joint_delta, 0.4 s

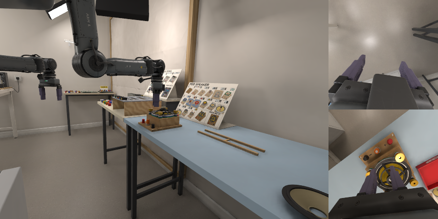R joints -2 0 38 101 6 -100 34, 334 -492 931, 0 1 -100, 98 21 0, 36. L joints 0 1 -11 99 4 -99 7, 428 180 927, 0 0 -100, 0 -100 0, 94. Torso joints 607. Camera -510 -545 1055, 98 0 -18, 1 -100 4

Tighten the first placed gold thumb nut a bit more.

R516474576506329499174500
